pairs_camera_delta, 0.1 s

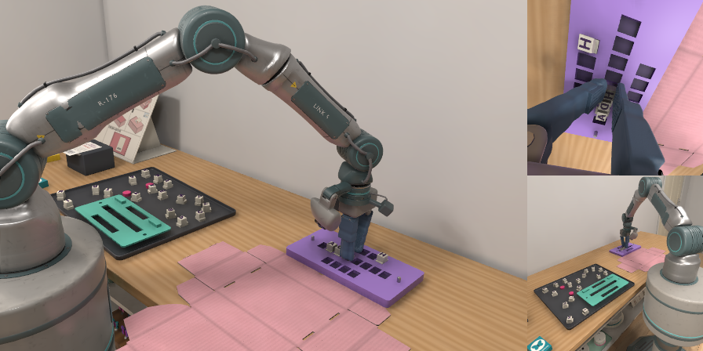R 191 174 1083, -2 92 38, -71 26 -66, 15. Base. Camera 1371, 2 -92 -38

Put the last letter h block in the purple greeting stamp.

position x=+0 y=+3 z=+1 rotation rx=+0.0 ry=+0.4 rz=+0.3 grip=-15
